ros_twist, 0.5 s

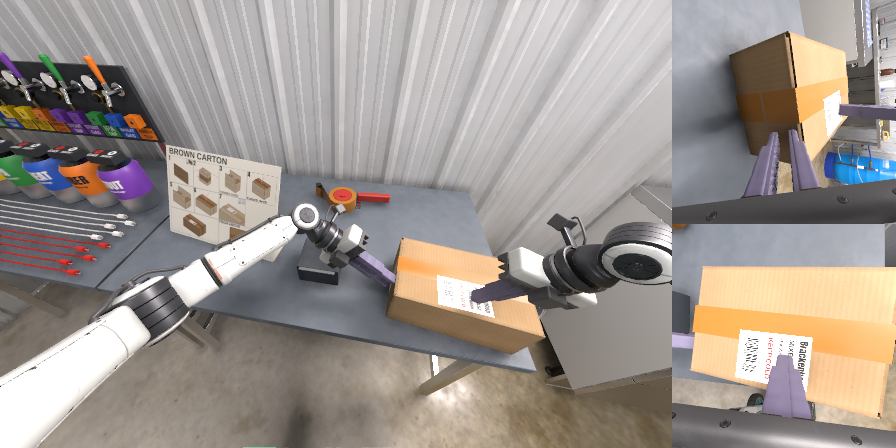R 380 -316 900, 25 23 -94, -29 -91 -30, 0. L 443 -127 868, -25 -78 -57, -18 -55 82, 14. Base. Head 0 46. Camera 149 1 1365, 70 0 -71, 0 -100 0

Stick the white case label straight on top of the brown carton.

right_twist: {linear: {x: 0.028, y: 0.084, z: 0.001}, angular: {x: -0.15, y: 0.05, z: 0.01}}
right_gripper: {position: 0.000}
left_twist: {linear: {x: 0.000, y: 0.000, z: 0.000}, angular: {x: 0.00, y: 0.00, z: 0.00}}
left_gripper: {position: 0.014}
cmd_vel: {linear: {x: 0.000, y: 0.000}, angular: {z: -0.002}}
head: {pan: 0.00, tilt: 0.00}
